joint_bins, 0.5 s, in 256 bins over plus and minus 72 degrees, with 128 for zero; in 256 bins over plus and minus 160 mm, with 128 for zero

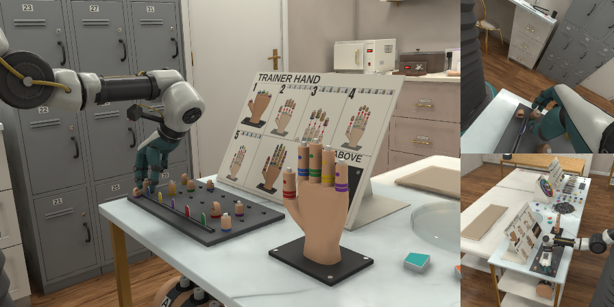R joints 31 -5 57 34 -95 -81, 458 -85 30, -21 0 -98, 3 100 -1, 24, tips 15 27 124, 24 67 126, 6 67 125, -10 40 66, -21 39 59. Torso joints 453. Base. Camera 44 -962 331, 58 78 -24, 79 -61 -5

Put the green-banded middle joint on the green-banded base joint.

128 128 127 128 128 128 21 128 134 128 128 119 128 128 120 128 128 128 128 128 128 128 128 128 128 128
